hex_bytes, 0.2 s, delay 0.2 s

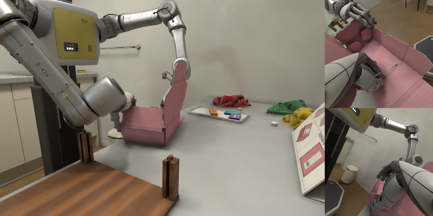R -145 197 636, -6 86 51, 16 -50 85, 69, tips 11 6 134, 25 92 136, 6 92 135, -11 94 131. L 29 247 800, 4 97 24, 46 -23 86, 0, tips 18 -47 131, 25 -63 133, 6 -61 130, -19 -118 129. Base. Camera 1037, 0 24 97, 100 -1 0

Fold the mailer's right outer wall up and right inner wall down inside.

7F67F37F080283A81955D803819804800800800800800800800800800800800800800800800FFC800800800800800800800800800800800800800800800
